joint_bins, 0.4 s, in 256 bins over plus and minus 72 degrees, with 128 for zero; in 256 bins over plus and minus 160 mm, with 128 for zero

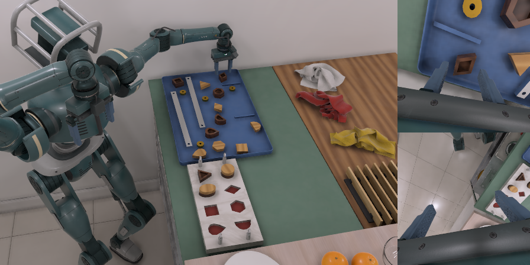R joints 156 32 -111 95 -35 103 -121, 325 -136 443, 0 0 -100, 0 100 0, 110. L joints 113 110 -110 55 -97 87 -88, 133 779 52, 2 -1 -100, -55 -83 0, 55. Torso joints 384. Base. Camera 1082 -656 1239, -44 58 -68, 79 61 0

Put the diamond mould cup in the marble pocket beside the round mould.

128 128 128 128 128 128 128 255 132 127 119 127 128 124 128 111 128 128 128 128
